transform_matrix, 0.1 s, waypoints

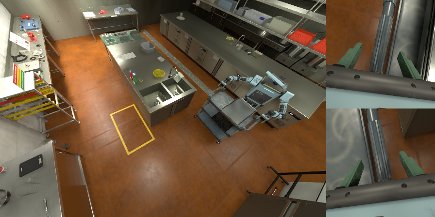R 239 -653 963, 55 -14 -82, -26 -97 -1, 80. L 466 205 969, 55 -14 -82, -24 -97 0, 80. Base. Camera 2284 -545 2506, -45 -31 -84, -67 73 8
right matrix: 0.793 -0.256 0.553 0.239 -0.216 -0.967 -0.138 -0.653 0.570 -0.010 -0.822 0.963; gripper: 0.080
left matrix: 0.796 -0.243 0.554 0.466 -0.198 -0.970 -0.140 0.205 0.571 0.002 -0.821 0.969; gripper: 0.080
base: 0.000 0.000 0.000

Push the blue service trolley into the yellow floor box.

right matrix: 0.789 -0.260 0.556 0.242 -0.222 -0.965 -0.137 -0.653 0.573 -0.016 -0.820 0.931
left matrix: 0.788 -0.253 0.561 0.469 -0.205 -0.968 -0.148 0.205 0.580 0.001 -0.815 0.937
